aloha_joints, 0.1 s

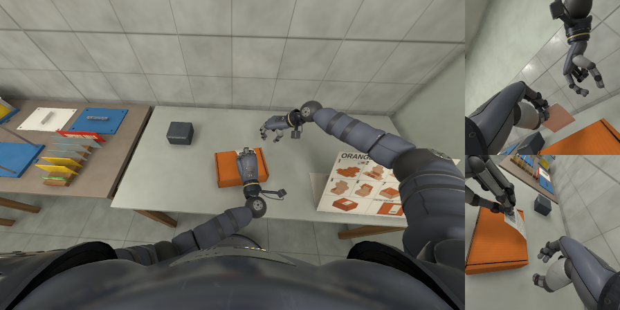R joints 57 42 -74 78 91 -47 -40, 582 -173 170, 0 0 -100, 44 90 0, 32, tips 15 23 124, 24 71 126, 6 70 126, -10 40 66, -21 39 59. L joints 6 -3 -61 82 -93 -70 95, 483 -61 194, 84 12 -53, -52 -8 -85, 0, tips 15 -40 124, 24 -51 125, 7 -50 125, -10 -43 56, -22 -42 51. Torso joints 850. Base. Head 0 58. Camera 119 0 767, 53 0 -85, 0 -100 0
[0.099, -0.049, -1.068, 1.434, -1.618, -1.214, 1.654, 0.00, 0.015, -0.040, 0.124, 0.024, -0.051, 0.125, 0.007, -0.050, 0.125, -0.010, -0.043, 0.056, -0.022, -0.042, 0.051, 0.992, 0.732, -1.284, 1.362, 1.583, -0.827, -0.698, 0.34, 0.015, 0.023, 0.124, 0.024, 0.071, 0.126, 0.006, 0.070, 0.126, -0.010, 0.040, 0.066, -0.021, 0.039, 0.059, 0.850, 0.000, 0.000, 0.000, -0.002, 1.011]

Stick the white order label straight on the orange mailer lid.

[0.114, -0.042, -1.082, 1.406, -1.610, -1.218, 1.684, 0.00, 0.016, -0.051, 0.120, 0.022, -0.046, 0.123, 0.006, -0.044, 0.121, -0.010, -0.044, 0.056, -0.021, -0.041, 0.052, 0.992, 0.730, -1.284, 1.360, 1.584, -0.828, -0.699, 0.33, 0.015, 0.023, 0.125, 0.024, 0.071, 0.126, 0.006, 0.070, 0.126, -0.010, 0.040, 0.066, -0.021, 0.040, 0.059, 0.850, 0.000, 0.000, 0.000, -0.002, 1.011]
